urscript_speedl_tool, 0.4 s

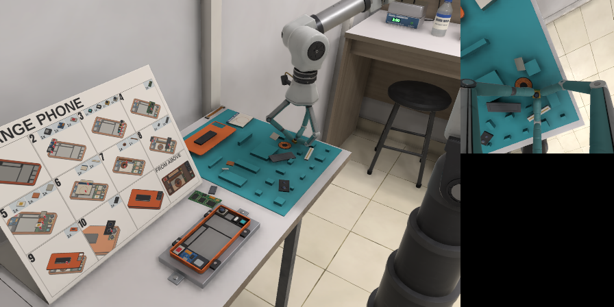R 199 628 962, 0 100 0, 100 0 -2, 13, tips 0 -13 167, 11 7 167, -11 7 167. Base. Camera 626, 1 56 83, 100 -3 0

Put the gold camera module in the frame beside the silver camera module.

speedl(in_tool([0.000, -0.001, -0.025, 0.00, 0.00, 0.00]), a=5)
rq_move(255)
set_thumb([0.000, 0.000, 0.000])
set_index([0.000, 0.000, 0.000])
set_middle([0.000, 0.000, 0.000])
set_base([0.000, 0.000, 0.000])
